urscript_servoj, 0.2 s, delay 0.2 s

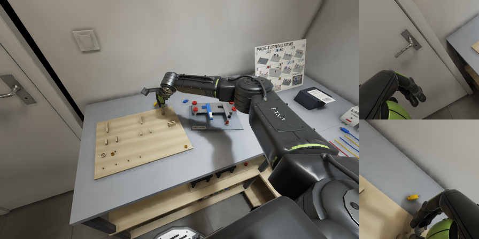R joints 84 29 -97 66 61 -51 49, 673 -174 75, 1 0 -100, 100 2 1, 8, tips 16 36 124, 23 58 125, 6 60 126, -10 42 59, -22 41 53. L joints 124 84 -91 108 88 -85 25, 427 418 342, 0 -1 -100, -100 -1 0, 33, tips 15 -23 124, 24 -70 125, 6 -71 125, -10 -40 66, -21 -39 60. Torso joints 403. Base. Head -23 46. Camera 97 -30 573, 64 -27 -72, -39 -92 0
servoj([1.4601, 0.4977, -1.6846, 1.1508, 1.0617, -0.8880, 0.8605]) # right
rq_move(235) # right
set_thumb([0.016, 0.036, 0.124]) # right
set_index([0.023, 0.058, 0.125]) # right
set_middle([0.006, 0.060, 0.126]) # right
set_ring([-0.010, 0.042, 0.059]) # right
set_little([-0.022, 0.041, 0.053]) # right
servoj([2.1580, 1.4619, -1.5943, 1.8816, 1.5359, -1.4902, 0.4328]) # left
rq_move(167) # left
set_thumb([0.015, -0.023, 0.124]) # left
set_index([0.024, -0.070, 0.125]) # left
set_middle([0.006, -0.071, 0.125]) # left
set_ring([-0.010, -0.040, 0.066]) # left
set_little([-0.021, -0.039, 0.060]) # left
set_torso([0.403])
set_base([0.000, 0.000, 0.0000])
set_head([-0.4004, 0.7979])

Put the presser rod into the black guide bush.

servoj([1.5439, 0.5325, -1.6923, 1.2066, 1.1274, -0.9406, 0.8330]) # right
rq_move(255) # right
set_thumb([0.016, 0.042, 0.122]) # right
set_index([0.023, 0.055, 0.124]) # right
set_middle([0.006, 0.057, 0.124]) # right
set_ring([-0.010, 0.041, 0.060]) # right
set_little([-0.021, 0.040, 0.054]) # right
servoj([2.1594, 1.4613, -1.5932, 1.8810, 1.5367, -1.4924, 0.4327]) # left
set_index([0.024, -0.071, 0.126]) # left
set_base([0.000, 0.000, -0.0001])
